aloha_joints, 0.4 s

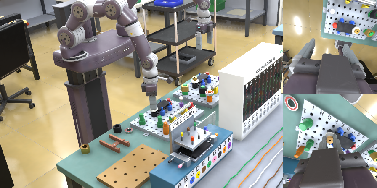R joints -17 38 36 83 -1 22 159, 441 -69 77, 0 0 -100, -63 78 -1, 22. L joints 34 29 17 95 0 39 -34, 404 424 215, 0 0 -100, 0 -100 0, 94. Torso joints 829. Base. Camera 1440 -1141 892, -63 63 -46, 74 67 -10
[0.599, 0.506, 0.295, 1.652, 0.000, 0.689, -0.600, 1.00, -0.305, 0.663, 0.629, 1.455, -0.010, 0.389, 2.777, 0.24, 0.829, 0.000, 0.000, 0.000]

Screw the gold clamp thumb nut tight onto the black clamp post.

[0.599, 0.505, 0.295, 1.653, 0.000, 0.689, -0.599, 1.00, -0.303, 0.665, 0.630, 1.454, -0.012, 0.389, 2.865, 0.20, 0.829, 0.000, 0.000, 0.000]
